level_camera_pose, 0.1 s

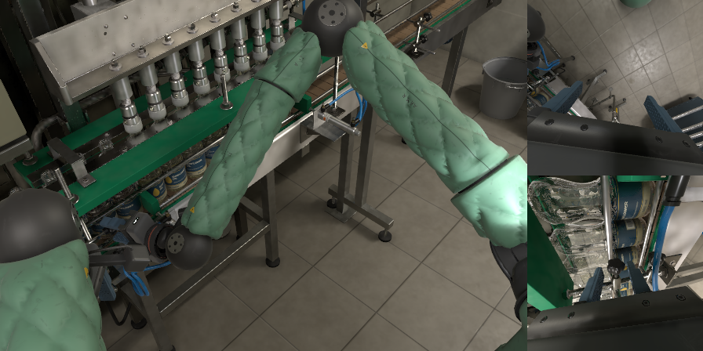R -359 779 665, -86 25 45, 28 96 0, 42. L -252 581 321, 0 100 0, 0 0 -100, 110. Camera 1770, -4 69 72, 100 5 0
R410695416414525545528596500042 L437645330500600500500500400110

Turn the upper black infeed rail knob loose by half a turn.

R410695416414525544528596501002
